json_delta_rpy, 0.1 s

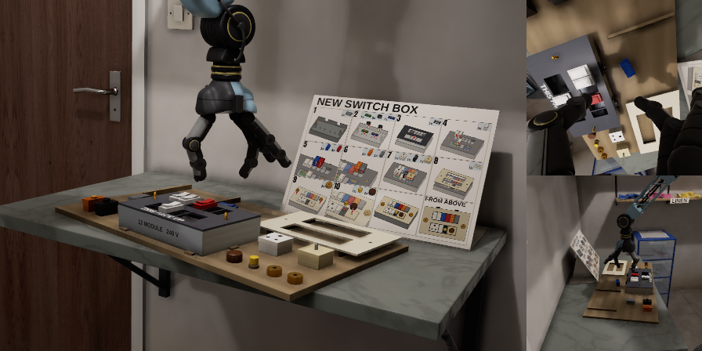R 702 -313 130, 1 0 -100, 84 -55 1, 73, tips 0 -51 177, 30 124 157, 0 46 178, -30 125 157. Camera -355 -970 374, 86 46 -20, 48 -88 4

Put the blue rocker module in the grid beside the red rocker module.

{"arm": {"position": {"x": 5.8, "y": 1.4, "z": 0.6}, "rotation": {"roll": 0.0, "pitch": 0.0, "yaw": -7.6}, "grip": 0.47}}
